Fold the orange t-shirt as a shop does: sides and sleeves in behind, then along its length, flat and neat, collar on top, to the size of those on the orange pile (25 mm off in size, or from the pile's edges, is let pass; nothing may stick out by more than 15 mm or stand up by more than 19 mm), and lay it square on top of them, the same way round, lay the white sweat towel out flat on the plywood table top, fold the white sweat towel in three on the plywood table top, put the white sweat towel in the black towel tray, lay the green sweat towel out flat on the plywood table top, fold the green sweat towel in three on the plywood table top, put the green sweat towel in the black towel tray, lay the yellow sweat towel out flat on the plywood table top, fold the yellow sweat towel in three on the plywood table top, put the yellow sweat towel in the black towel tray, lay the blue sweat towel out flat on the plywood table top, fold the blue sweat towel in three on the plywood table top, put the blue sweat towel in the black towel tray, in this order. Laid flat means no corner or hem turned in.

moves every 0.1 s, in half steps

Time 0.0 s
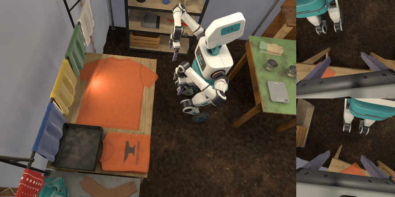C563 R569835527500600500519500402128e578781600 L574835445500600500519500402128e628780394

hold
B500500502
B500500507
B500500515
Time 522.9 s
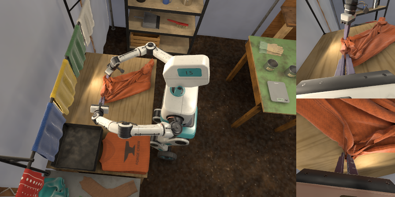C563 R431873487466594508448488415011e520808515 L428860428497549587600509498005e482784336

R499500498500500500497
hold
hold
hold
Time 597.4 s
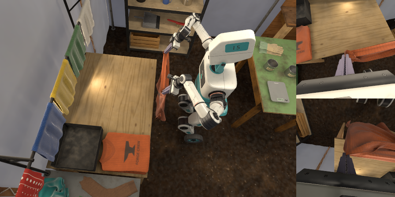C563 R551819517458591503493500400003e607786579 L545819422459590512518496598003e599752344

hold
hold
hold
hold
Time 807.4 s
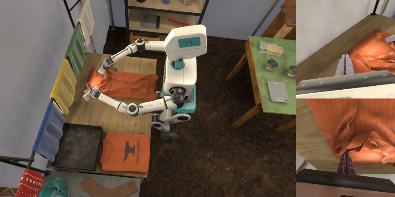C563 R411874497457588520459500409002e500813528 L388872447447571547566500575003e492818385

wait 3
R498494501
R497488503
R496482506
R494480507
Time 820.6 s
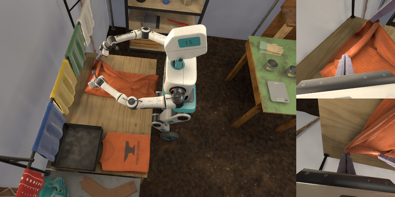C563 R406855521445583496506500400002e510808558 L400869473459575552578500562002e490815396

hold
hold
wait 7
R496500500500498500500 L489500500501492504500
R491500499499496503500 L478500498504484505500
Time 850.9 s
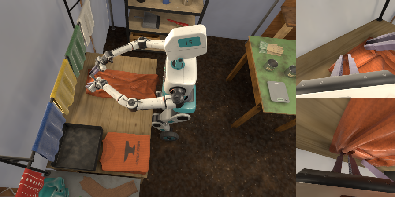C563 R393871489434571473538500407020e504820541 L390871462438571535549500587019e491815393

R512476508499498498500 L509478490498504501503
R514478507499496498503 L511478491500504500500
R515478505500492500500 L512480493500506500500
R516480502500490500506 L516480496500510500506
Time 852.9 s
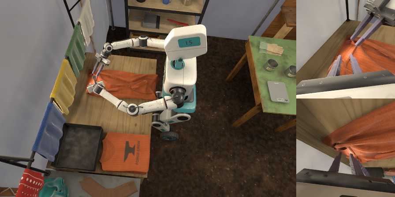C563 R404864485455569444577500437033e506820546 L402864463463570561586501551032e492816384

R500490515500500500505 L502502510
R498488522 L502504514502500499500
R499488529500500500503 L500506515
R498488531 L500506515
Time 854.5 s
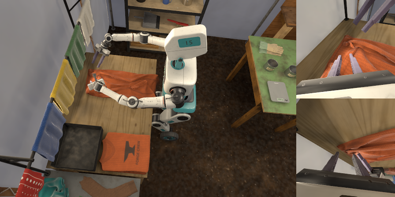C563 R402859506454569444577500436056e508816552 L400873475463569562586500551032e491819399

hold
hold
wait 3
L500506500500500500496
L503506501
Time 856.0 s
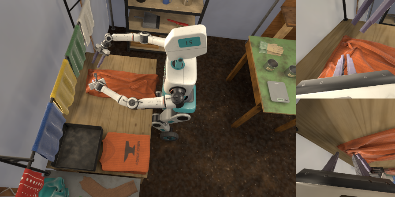C563 R402859506454569444577500436056e508816552 L402873476463569563586500551010e491820397

L505506502497500499497
L505506502
L507506501499500498495
L507506501
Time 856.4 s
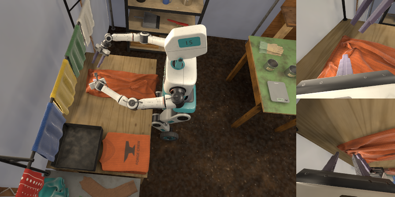C563 R402859506454569444577500436056e508816552 L402873477463569562586500551000e491820397

hold
L504506500
hold
hold
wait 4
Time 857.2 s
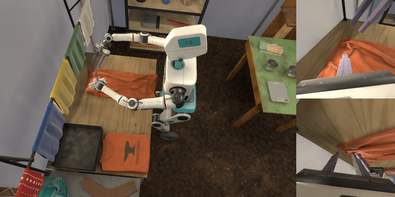C563 R402859506454569444577500436056e508816552 L403873477463569562586499551000e491820396

L505498496500498500510
L507488495502496499519
L504480494505492496500
L502476495507490495530
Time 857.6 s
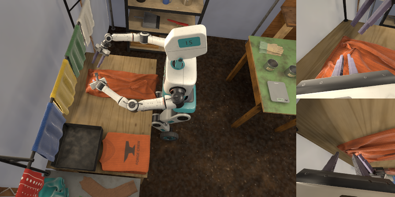C563 R402859506454569444577500436056e508816552 L403871476462568562584498554019e492820392

L499478496507490495500
L497482497505490496500
L497490499504494499500
hold
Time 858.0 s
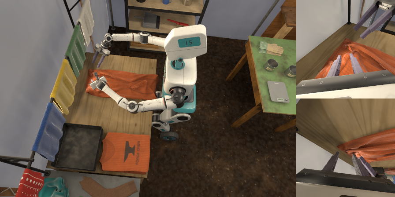C563 R402859506454569444577500436056e508816552 L403867475460567562580493559036e491818390

hold
hold
L498506505500500500506
L494512511498500501510
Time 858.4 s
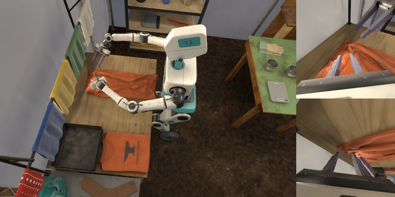C563 R402859506454569444577500436056e508816552 L403868476459567562580493559036e492819390

L494518513
L496520510
L495522504
L497520503
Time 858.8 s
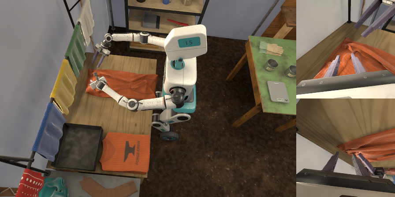C563 R402859506454569444577500436056e508816552 L402872478459567562580494559046e492820395

hold
hold
hold
L500500500501500502493
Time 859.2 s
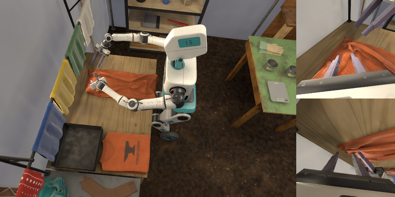C563 R402859506454569444577500436056e508816552 L402873478459567562580494559046e492821395

hold
hold
hold
hold
hold
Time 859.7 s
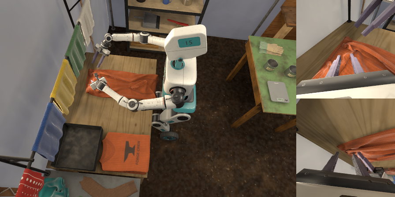C563 R402859506454569444577500436056e508816552 L402873478459567562580494559039e492821395

L500500500500500500493
hold
hold
hold
L501500502500500500494
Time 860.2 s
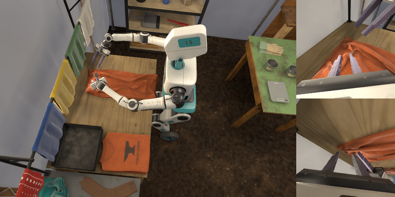C563 R402859506454569444577500436056e508816552 L402873478459567562580494559032e492821395

hold
L503500501
hold
hold
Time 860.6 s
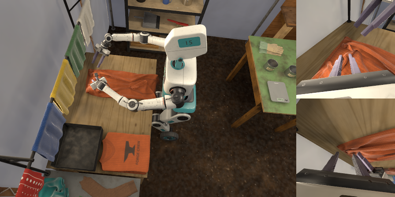C563 R402859506454569444577500436056e508816552 L402873478459567562580494559026e492821394

hold
L500500500500500500493
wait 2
L500500500500500500504
L500500500500500500504
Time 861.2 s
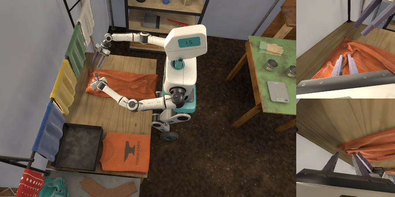C563 R402859506454569444577500436056e508816552 L402873478459567562580494559019e492821394

hold
L500500500500500500494
L501500502
L501500502500500500494
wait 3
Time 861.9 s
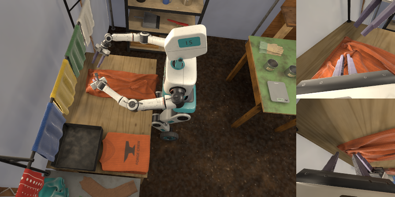C563 R402859506454569444577500436056e508816552 L402873478459567562580495559013e492821394

L500500500500500500495
hold
hold
hold
L502500499500500500495
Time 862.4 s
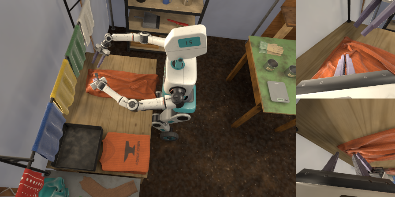C563 R402859506454569444577500436056e508816552 L402873478459567562580495559006e492821394

L503500501
hold
hold
hold
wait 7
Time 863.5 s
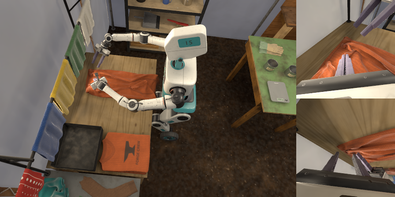C563 R402859506454569444577500436056e508816552 L402873479459567562580495559003e492821394

L492494497496494501500
L484488493495490504500
L479484491496488506500
L481486490496488506500
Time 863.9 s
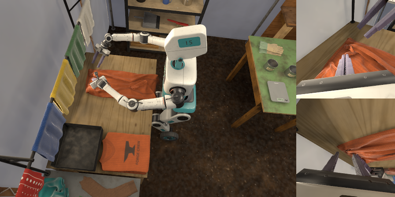C563 R402859506454569444577500436056e508816552 L399871477453567557576499565003e491819394

L488490496
L496494500
hold
hold
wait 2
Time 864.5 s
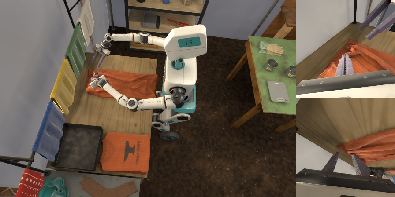C563 R402859506454569444577500436056e508816552 L398870477451567556575500566003e491818394

L490502497500492500500
L481504497500484500500
L474502500498478501500
L471504499498474501500
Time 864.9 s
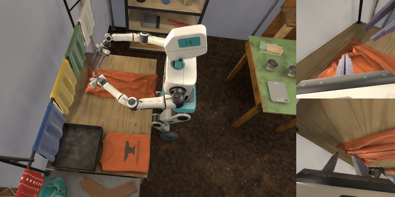C563 R402859506454569444577500436056e508816552 L395870476446567550568500573003e491817397

L470504499501476502500
L471508499501480502500
L476508499498484501500
L481508501498486501500
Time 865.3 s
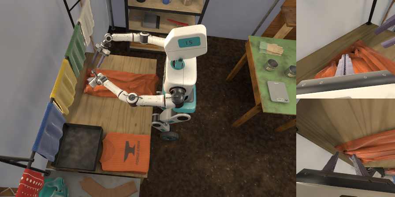C563 R402859506454569444577500436056e508816552 L389872476439567541556500583003e491816404

L489506500
L496502500
hold
hold
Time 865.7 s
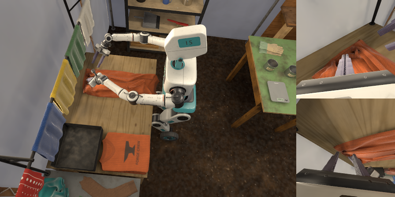C563 R402859506454569444577500436056e508816552 L388872476437567539553501585003e491816407

L500500500500498500519
L500500500502500499500
hold
L499502498500500500500
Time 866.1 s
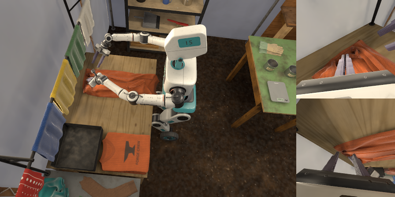C563 R402859506454569444577500436056e508816552 L388872476437567540553500585015e491816407

hold
hold
hold
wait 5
L502490499
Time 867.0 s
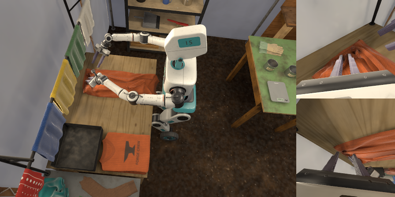C563 R402859506454569444577500436056e508816552 L388872476437567539553500585022e491816407

L507480495500502500503
L510474492500504500503
L509474490500506500505
L510476487500508500500
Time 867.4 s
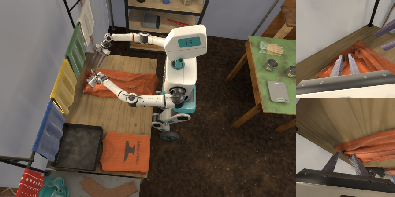C563 R402859506454569444577500436056e508816552 L390868475438567541555500583027e490814401

L510478483500508500505
L512478476502510499500
L512480471502510499505e500486452
L512480465500510500500e502488452
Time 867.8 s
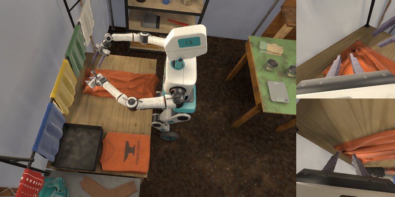C563 R402859506454569444577500436056e508816552 L392863470441567545561500579037e490812392

L512482461500512500505e504494451
L511488459499512498500
L509490458499512498504
L510494459500512500500
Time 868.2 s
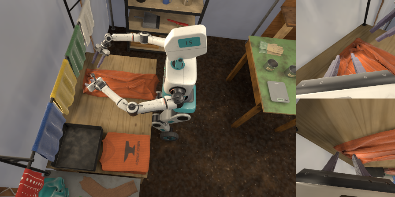C563 R402859506454569444577500436056e508816552 L394860461445567550568500574046e491811382

L510500459500510500504
L507500463500508500500
L506498467500508500504
L505500470500508500500
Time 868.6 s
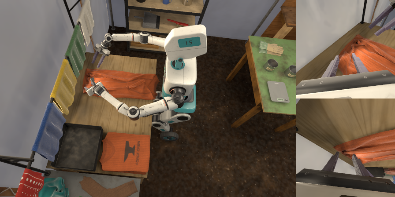C563 R402859506454569444577500436056e508816552 L396859453449567554573500569054e493812375

L502502469500506500500
L502502473500506500500
L502500478
L501500487499502498500
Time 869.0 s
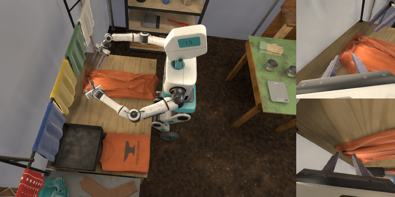C563 R402859506454569444577500436056e508816552 L397859447451567556575500566054e495813371

L500500496500502500503
L500498500
L500500500500500500500
hold
